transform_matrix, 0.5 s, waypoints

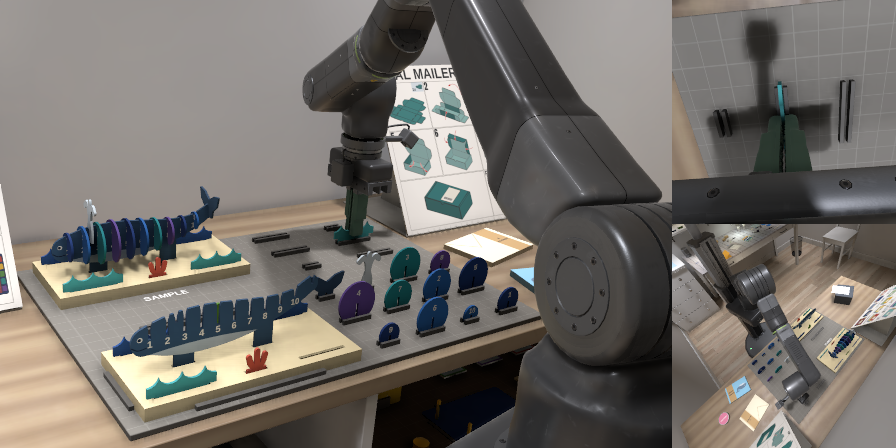R 660 -324 35, 0 0 -100, -99 16 0, 2. Base. Camera -161 562 487, 65 -67 -35, -69 -72 9
matrix: -0.160 -0.987 -0.004 0.660 -0.987 0.160 0.003 -0.324 -0.003 0.005 -1.000 0.035; gripper: 0.002
base: 0.000 0.000 0.000

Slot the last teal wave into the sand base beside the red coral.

matrix: -0.160 -0.987 -0.004 0.634 -0.987 0.160 0.003 -0.293 -0.002 0.005 -1.000 0.109; gripper: 0.000
